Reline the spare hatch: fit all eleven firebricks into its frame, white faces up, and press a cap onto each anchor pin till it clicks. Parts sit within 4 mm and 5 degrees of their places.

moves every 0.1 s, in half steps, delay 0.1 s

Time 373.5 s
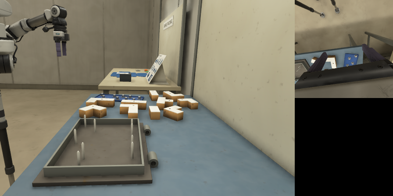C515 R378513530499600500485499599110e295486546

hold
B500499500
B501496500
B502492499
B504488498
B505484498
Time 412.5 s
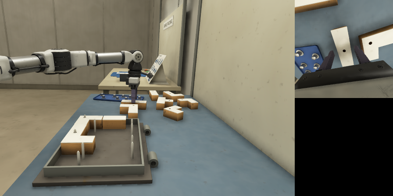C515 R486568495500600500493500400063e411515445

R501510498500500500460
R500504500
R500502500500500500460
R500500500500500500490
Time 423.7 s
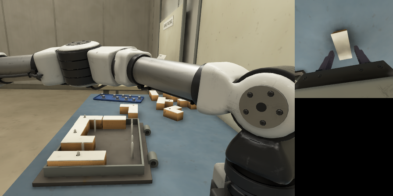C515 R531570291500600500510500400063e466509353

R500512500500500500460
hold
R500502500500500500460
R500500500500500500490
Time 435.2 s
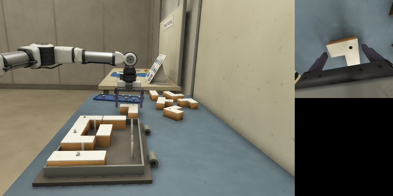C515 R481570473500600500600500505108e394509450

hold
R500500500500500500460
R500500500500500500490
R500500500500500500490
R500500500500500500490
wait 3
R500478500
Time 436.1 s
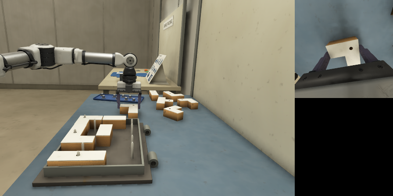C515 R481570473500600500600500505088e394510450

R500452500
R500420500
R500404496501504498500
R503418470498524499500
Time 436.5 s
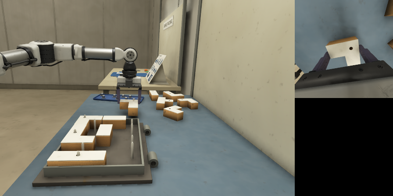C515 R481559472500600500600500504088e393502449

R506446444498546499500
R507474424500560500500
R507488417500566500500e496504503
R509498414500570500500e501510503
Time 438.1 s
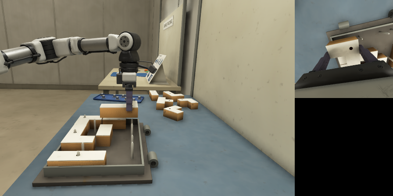C515 R485552418501600500508500400088e400503447

hold
R500498500
hold
hold
hold
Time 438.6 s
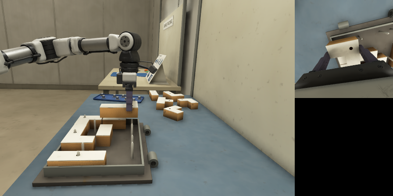C515 R485552418500600500508500400088e400503447

R500500500
R501504498
R501506498
R501508498
R500508500
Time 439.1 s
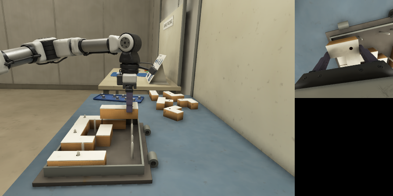C515 R485553418500600500508500400088e400503447

R500508500
R500508500
R500508500
R498508499
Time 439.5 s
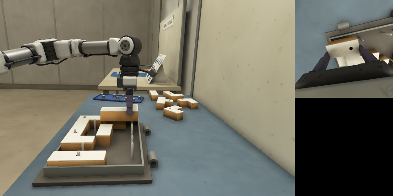C515 R486556418500600500508500400088e400505448

R498508499
R500508500
R500508500
R500508500
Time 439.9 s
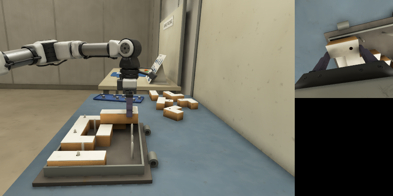C515 R486558418500600500508500400088e400506448

R500510500
R500510500
R500508500
R498508499
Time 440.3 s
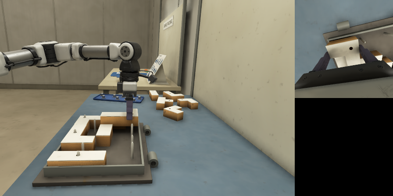C515 R486560418500600500508500400088e400507448

R498508499
R500508500
R500508500
R498508499
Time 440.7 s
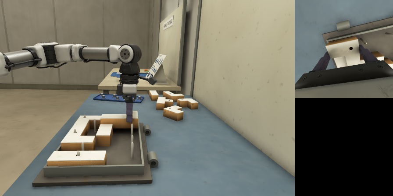C515 R486563418500600500508500400088e400508448

R498508499
R500508500
R500510500
R500510500
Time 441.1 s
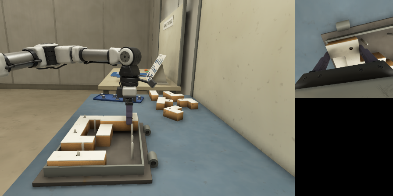C515 R485565418500600500508500400088e400509448

R500508500
R500506500
R498508499
R498508499500500500510
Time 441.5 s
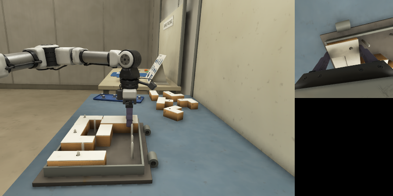C515 R485567418500600500508500400088e400510448

R500504500500500500507
hold
hold
hold
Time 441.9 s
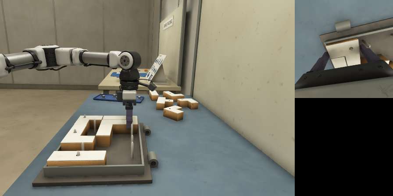C515 R486568418500600500508500400095e400510448

hold
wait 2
R500482500
R500462500
R500442500
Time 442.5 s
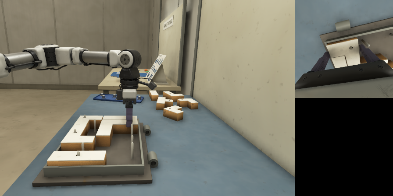C515 R485564418500600500508500400095e400508448

R500436500
R500444500
R500460500
R500480500
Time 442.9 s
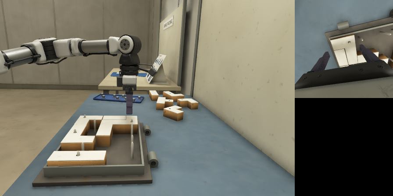C515 R485553418500600500508500400095e400503447

R500494500
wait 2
B500501501
B502504503
B505509505
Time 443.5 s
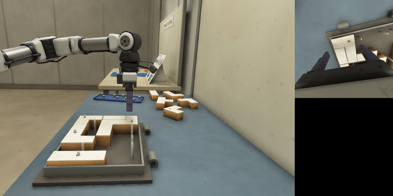C515 R485552418500600500508500400095e400502448

B508515508
B510519511
B512523514
B514527516
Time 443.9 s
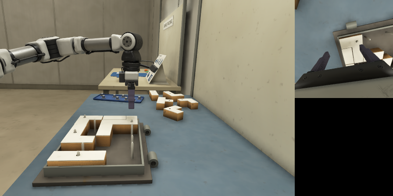C515 R487552432500600500511500401095e401502458

B516531518
B518535520
B519538522
B520540524
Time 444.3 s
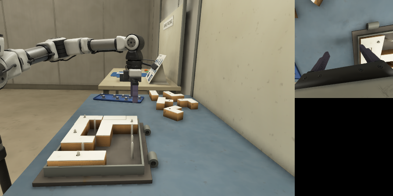C515 R488552453500600500516500401095e401502478

B521542525
B522544526
B523545527
B523545527
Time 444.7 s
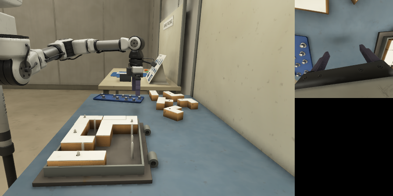C515 R488552489500600500525500403095e399502503

B523545526
B522544526
B522543526
B521541525
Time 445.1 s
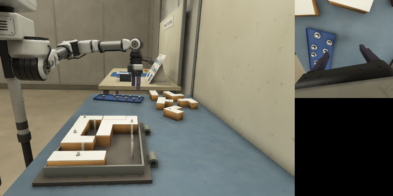C515 R486552517500600500531500405095e395502529

B520539523
B518536521
B517533519
B515530517
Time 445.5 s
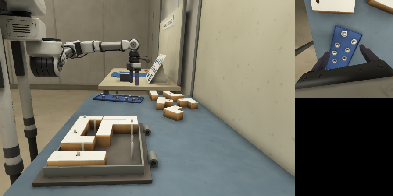C515 R481552545500600500537500407095e391502550

B513526515
B511521513
B509516510
B507512507
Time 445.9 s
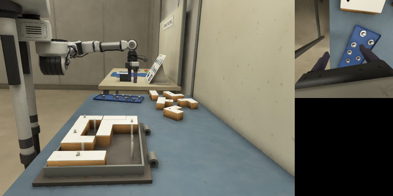C515 R478552563500600500541500409095e388502562

B504507504
hold
hold
hold
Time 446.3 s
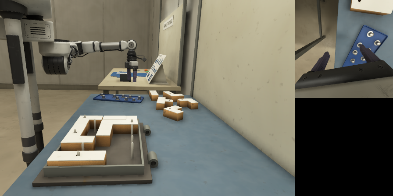C515 R477552567500600500542500409095e387502565

hold
hold
hold
R519502486500490500513
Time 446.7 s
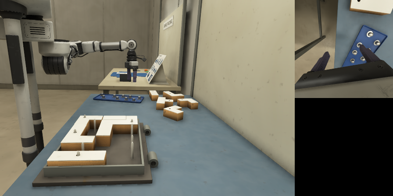C515 R477552567500600500542500409095e387502564

R543504471500480500500
R571506454500468500500
R590506440500458500500
R602508431500452500500
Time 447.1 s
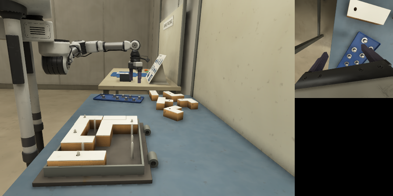C515 R488553560500600500558500418108e400501564

R605508430500450500500
R605508430500450500500
R605508430500450500500
R606508428501450498500
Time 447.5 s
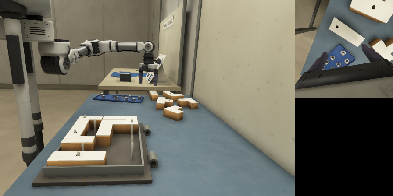C515 R510554544499600500583500444108e424499559

R606508428501450498500
R605508430501452498500
R605508430500452500500
R605510430502450501500
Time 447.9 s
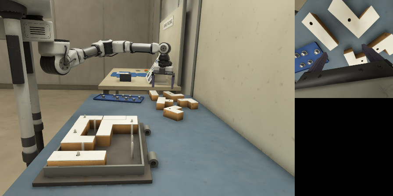C515 R532556529500600500597500477108e447500547

R602510431503450499500
R593508439501456498500
R579506448501462498500
R560506462501472498500
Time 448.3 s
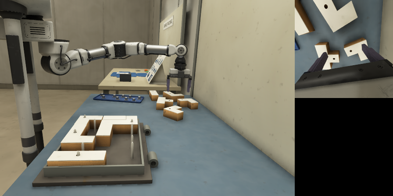C515 R552558515499600500599501511108e466502529

R541504475501482498500
R522502489501490498500
hold
hold
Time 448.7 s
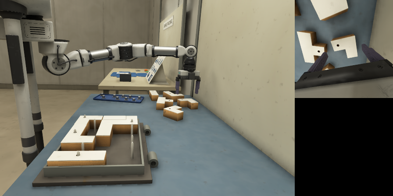C515 R560558510500600500597500523108e471504522

hold
hold
R500514500
R500530500
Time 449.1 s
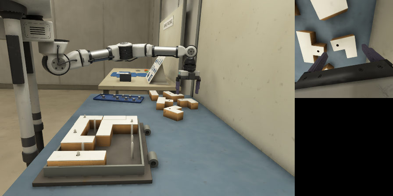C515 R560560510500600500597500523108e470504522

R500542500
R500542500
R500536500
R500528500500500500460
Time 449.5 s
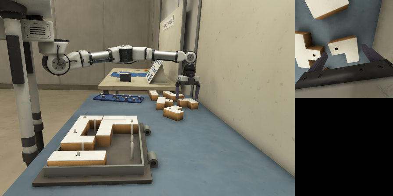C515 R560567510500600500597500523108e471508523

R499518502500500500460
R500510500500500500460
R500504500
R500502500500500500460
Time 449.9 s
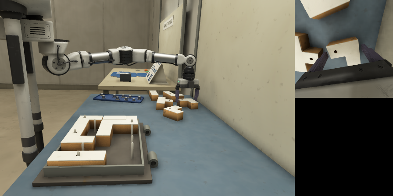C515 R560570510500600500597500523091e471509523

R500502500500500500460
R500500500500500500490
R500500500500500500490
R500502500500500500490
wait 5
R500480500
R500454500
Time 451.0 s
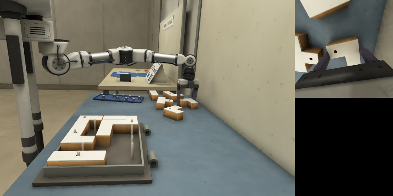C515 R560569510500600500597500523088e471509523

R500424500
R497408494500502500500
R486416467500512500500
R472436434500522500500
